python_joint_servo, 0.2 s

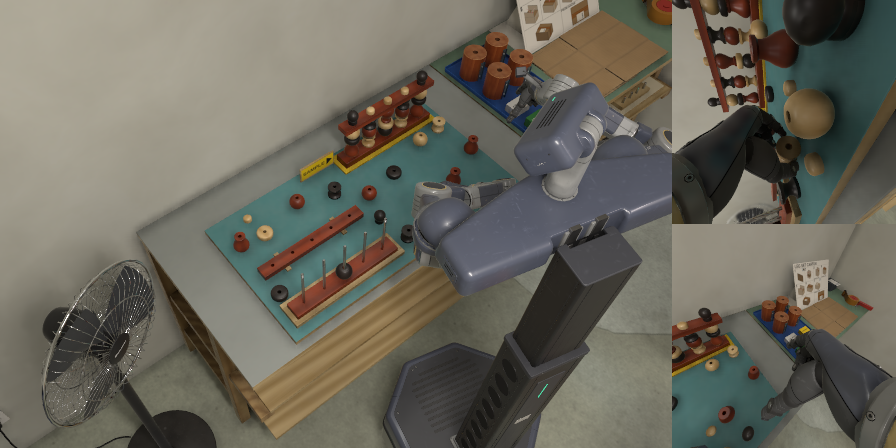R joints 69 70 -75 118 41 -88 91, 500 -284 328, 28 29 -91, 71 -71 0, 72, tips 15 -12 123, 15 106 124, 6 43 74, -10 40 66, -22 39 60. L joints -34 53 -90 39 20 -100 70, 438 -33 43, -1 74 -67, -100 -1 1, 27, tips 15 -17 125, 15 -76 126, 6 -44 74, -10 -41 66, -21 -39 59. Torso joints 686. Base. Camera -514 718 1650, 52 -24 -82, -40 -92 1
right.servo_j([1.200, 1.220, -1.316, 2.056, 0.723, -1.532, 1.581])
right.gripper.move(0.072)
right.move_thumb(0.015, -0.012, 0.123)
right.move_index(0.015, 0.106, 0.124)
right.move_middle(0.006, 0.043, 0.074)
right.move_ring(-0.010, 0.040, 0.066)
right.move_little(-0.022, 0.039, 0.060)
left.servo_j([-0.586, 0.931, -1.572, 0.685, 0.348, -1.740, 1.229])
left.gripper.move(0.027)
left.move_thumb(0.015, -0.017, 0.125)
left.move_index(0.015, -0.076, 0.126)
left.move_middle(0.006, -0.044, 0.074)
left.move_ring(-0.010, -0.041, 0.066)
left.move_little(-0.021, -0.039, 0.059)
torso.move(0.686)
base.move(0.000, 0.000, 0.000)

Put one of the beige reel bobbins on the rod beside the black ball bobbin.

right.move_middle(0.006, 0.043, 0.075)
right.move_little(-0.021, 0.039, 0.060)
left.servo_j([-0.585, 0.927, -1.572, 0.683, 0.346, -1.735, 1.232])
left.gripper.move(0.021)
left.move_thumb(0.015, -0.021, 0.125)
left.move_index(0.015, -0.070, 0.126)
left.move_middle(0.006, -0.044, 0.075)
